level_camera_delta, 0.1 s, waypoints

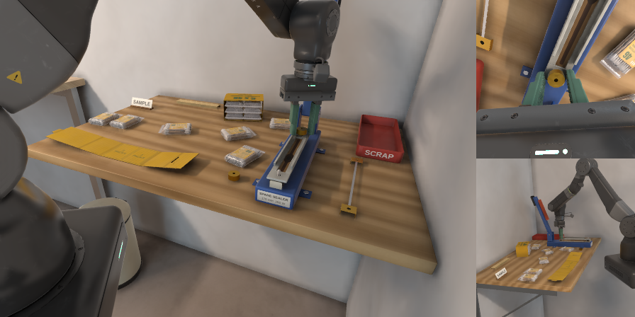R 152 240 593, 0 100 0, -100 0 -9, 32. Base. Camera 309, 0 47 88, 100 -1 0

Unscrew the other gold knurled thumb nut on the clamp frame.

R500500500500500500471 B500500500
